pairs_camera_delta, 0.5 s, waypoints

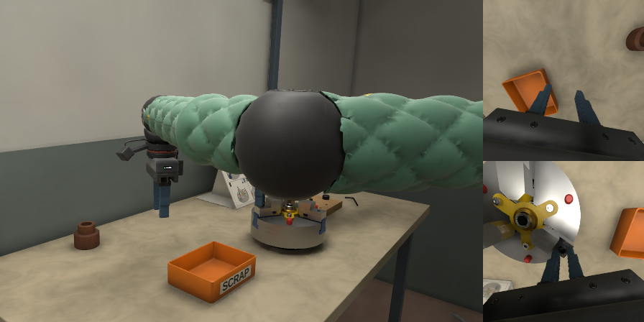R 50 106 1082, -4 98 21, -28 19 -94, 15. L -181 106 903, -5 98 21, -41 -21 89, 46. Base. Camera 451, 5 -98 -21

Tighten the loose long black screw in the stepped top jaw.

R: position x=+2 y=+1 z=-6 rotation rx=+2.6 ry=-62.0 rz=-13.0 | L: position x=+0 y=+0 z=+0 | base forward=+0 left=+0 turn_left=+0.0
